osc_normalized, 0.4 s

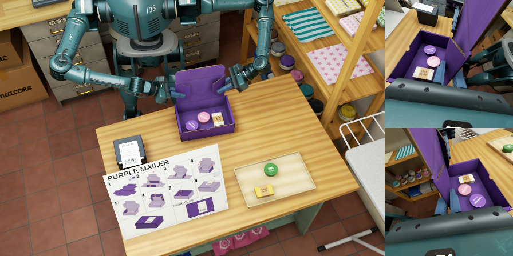R 371 165 1020, -11 86 -50, 99 13 1, 8. L 354 327 1021, 13 -85 -51, -99 -15 1, 17. Base. Camera 1459 197 2442, -54 0 -84, 5 100 -3

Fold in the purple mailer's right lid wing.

[0.000, 0.000, 0.000, 0.000, 0.000, 0.000, 0.91, -0.027, -0.003, 0.001, -0.002, -0.002, -0.006, 0.90, 0.000, 0.000, 0.000]
